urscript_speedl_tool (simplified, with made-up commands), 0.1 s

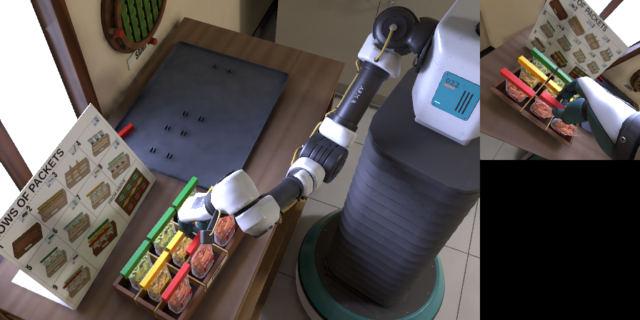R -86 1057 538, 11 99 -9, -91 13 39, 8, tips 17 38 125, 22 62 124, 5 60 121, -10 40 66, -22 39 59. Base. Camera 2044, 0 82 58, 100 0 0

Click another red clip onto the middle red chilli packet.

speedl(in_tool([0.003, 0.001, 0.058, 0.00, 0.00, 0.00]), a=5)
rq_move(254)
set_thumb([0.000, 0.000, 0.000])
set_index([0.000, 0.000, 0.000])
set_middle([0.000, 0.000, 0.000])
set_ring([0.000, 0.000, 0.000])
set_little([0.000, 0.000, 0.000])
set_base([0.000, 0.000, 0.00])
